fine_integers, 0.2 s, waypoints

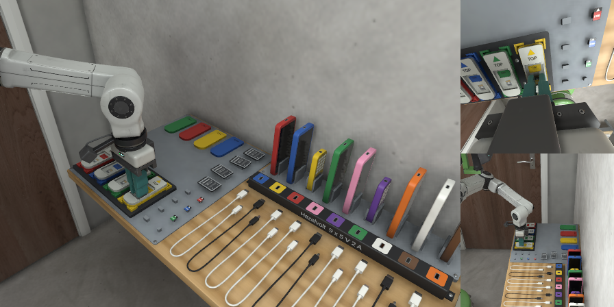R 657 124 35, 0 0 -100, 1 -100 0, 10. Base. Camera 364 -412 544, 61 54 -58, 67 -74 2
65676,12377,3458,31408,98,-55,994,0,0,0

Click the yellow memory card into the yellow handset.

65689,12382,2969,31422,111,-32,711,0,1,2
